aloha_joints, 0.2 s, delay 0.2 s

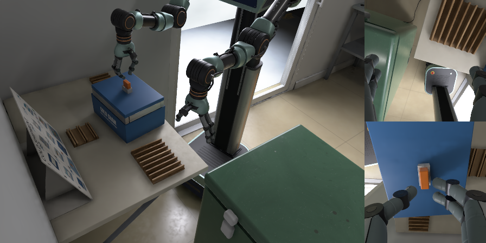R joints 39 -7 70 -6 -108 11, 609 -180 1101, 2 0 -100, 99 -14 2, 22, tips 0 -21 145, 12 18 147, -12 19 147. L joints 50 0 48 0 -98 90, 657 238 1086, 0 0 -100, 0 -100 0, 126, tips 0 75 145, 12 -74 147, -12 -74 147. Torso joints 942. Base. Camera 1313 683 1806, -60 -46 -66, -65 76 7
[0.878, 0.001, 0.829, 0.000, -1.706, 1.570, 1.00, 0.000, 0.075, 0.145, 0.012, -0.074, 0.147, -0.012, -0.074, 0.147, 0.677, -0.128, 1.223, -0.108, -1.883, 0.187, 0.17, 0.000, -0.021, 0.145, 0.012, 0.018, 0.147, -0.012, 0.019, 0.147, 0.942, 0.000, 0.000, 0.000]

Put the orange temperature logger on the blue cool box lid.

[0.878, 0.000, 0.829, -0.001, -1.705, 1.570, 1.00, 0.000, 0.075, 0.145, 0.012, -0.074, 0.147, -0.012, -0.074, 0.147, 0.706, -0.131, 1.254, -0.110, -1.947, 0.185, 0.55, 0.000, -0.044, 0.146, 0.012, 0.043, 0.147, -0.012, 0.043, 0.147, 0.942, 0.000, 0.000, 0.000]
